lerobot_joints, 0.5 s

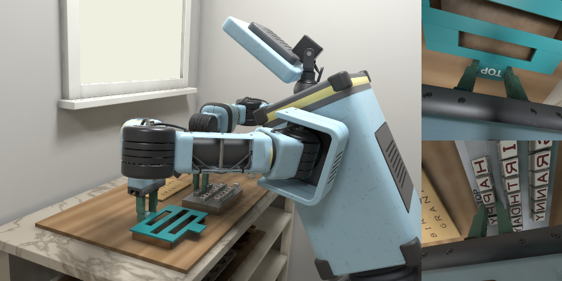R joints 120 4 -92 98 90 -88 -1, 415 59 53, 0 -1 -100, -100 -8 0, 17. L joints 129 61 -106 119 91 -81 61, 445 290 39, 0 -1 -100, -7 100 -1, 43. Torso joints 379. Base. Camera -176 1075 471, 47 -85 -21, -87 -49 5
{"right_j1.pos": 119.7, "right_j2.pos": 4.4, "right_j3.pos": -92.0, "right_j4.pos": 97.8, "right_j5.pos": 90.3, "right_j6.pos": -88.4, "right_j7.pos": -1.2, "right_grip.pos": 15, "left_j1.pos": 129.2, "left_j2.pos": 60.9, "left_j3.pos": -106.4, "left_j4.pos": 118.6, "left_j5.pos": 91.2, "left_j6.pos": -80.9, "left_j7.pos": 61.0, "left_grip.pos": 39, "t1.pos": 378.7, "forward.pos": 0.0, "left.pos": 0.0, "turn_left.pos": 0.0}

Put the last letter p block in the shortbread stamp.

{"right_j1.pos": 119.5, "right_j2.pos": 4.5, "right_j3.pos": -92.1, "right_j4.pos": 98.0, "right_j5.pos": 90.1, "right_j6.pos": -88.1, "right_j7.pos": -1.2, "right_grip.pos": 29, "left_j1.pos": 129.2, "left_j2.pos": 60.9, "left_j3.pos": -106.4, "left_j4.pos": 118.6, "left_j5.pos": 91.2, "left_j6.pos": -80.9, "left_j7.pos": 61.0, "left_grip.pos": 30, "t1.pos": 378.7, "forward.pos": 0.0, "left.pos": 0.0, "turn_left.pos": 0.0}
